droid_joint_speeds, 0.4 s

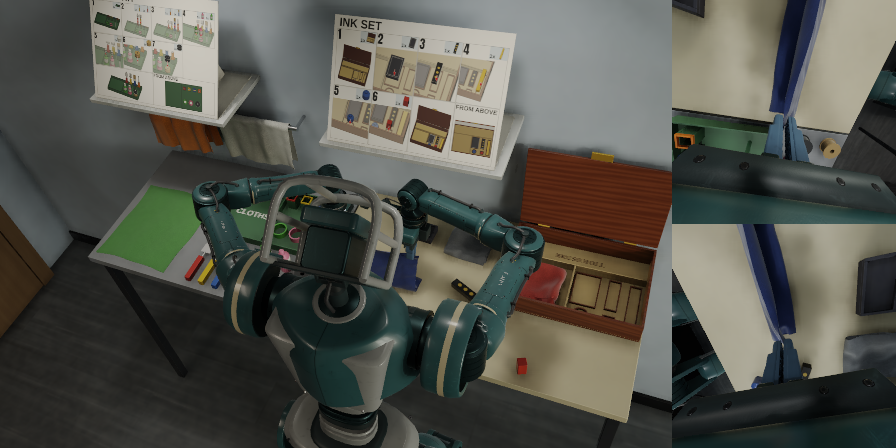R joints 81 12 -88 86 88 -87 -15, 432 21 119, -11 6 -99, 99 -2 -11, 2. L joints 88 51 -98 104 93 -82 -38, 428 218 117, -11 -6 -99, -99 1 11, 6. Torso joints 428. Base. Camera -568 -419 1512, 56 36 -75, 39 -91 -15

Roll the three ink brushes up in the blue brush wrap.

[-0.11, -0.21, 0.00, -0.69, 0.08, -0.04, -0.49, 0.96, -0.15, -0.31, 0.00, -0.63, 0.12, -0.05, -0.34, 0.96, 0.001, 0.000, 0.000, 0.000]
